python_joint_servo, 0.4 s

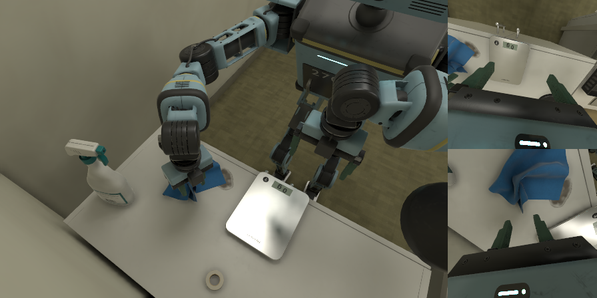R joints 117 22 -73 60 79 -101 -32, 657 -198 901, 0 0 -100, -93 38 0, 46. L joints 142 20 -90 91 -70 96 -107, 495 53 1022, 0 0 -100, 0 100 0, 110. Torso joints 341. Camera 879 51 1528, -48 -32 -82, -55 84 -1
right.servo_j([2.043, 0.388, -1.271, 1.043, 1.371, -1.761, -0.562])
right.gripper.move(0.046)
left.servo_j([2.481, 0.343, -1.569, 1.593, -1.228, 1.682, -1.872])
left.gripper.move(0.110)
torso.move(0.341)

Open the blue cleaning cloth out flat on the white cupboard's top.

right.servo_j([1.980, 0.396, -1.314, 1.041, 1.357, -1.670, -0.571])
right.gripper.move(0.030)
left.servo_j([2.483, 0.342, -1.568, 1.591, -1.227, 1.684, -1.872])
torso.move(0.340)
